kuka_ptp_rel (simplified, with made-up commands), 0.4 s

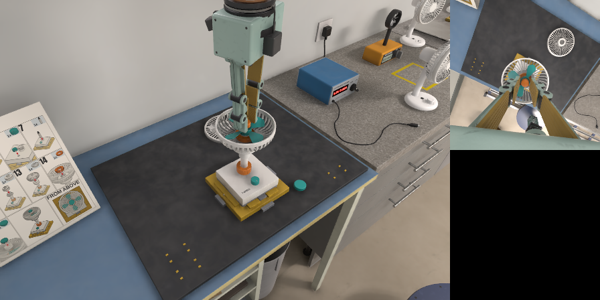R joints 56 33 87 0 60 -166, 493 -682 244, 0 0 -100, -94 -35 0, 30. Torso joints 53. Camera 850 -235 689, -40 -60 -69, -82 57 -2

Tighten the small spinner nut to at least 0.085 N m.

PTP_REL {A1 0.00, A2 -0.02, A3 0.01, A4 -0.01, A5 -0.01, A6 0.23}
GRIP(12.8)
